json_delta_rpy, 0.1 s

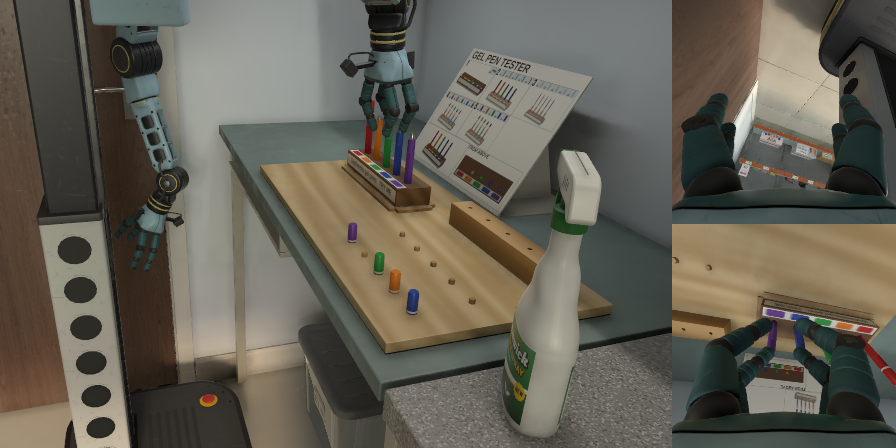R 445 -221 1081, 11 4 -99, -22 98 2, 23, tips 18 -20 131, 19 20 131, -19 19 131, -19 -19 131. L -20 283 643, -51 8 -86, 27 -93 -25, 112, tips 19 66 131, 19 -66 131, -19 -66 131, -19 66 131. Base. Camera 15 -1149 1323, 32 86 -40, 94 -32 5

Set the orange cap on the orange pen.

{"right": {"position": {"x": -8.8, "y": -29.0, "z": -6.3}, "rotation": {"roll": -0.1, "pitch": -0.2, "yaw": -3.9}, "grip": 0.22}}
